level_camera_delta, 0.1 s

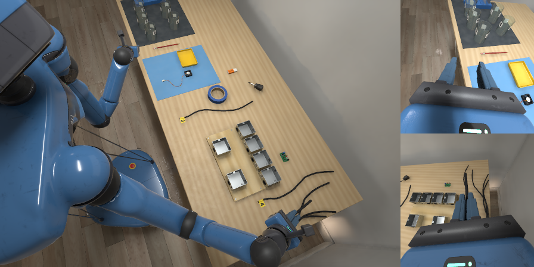R 353 740 46, 68 59 44, 54 0 -84, 7. L -310 886 895, -4 57 82, 100 0 5, 48. Base. Camera 1048, 6 91 41, 100 -6 0

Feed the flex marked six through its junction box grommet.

R495483497500500500493 L500500500 B500500500
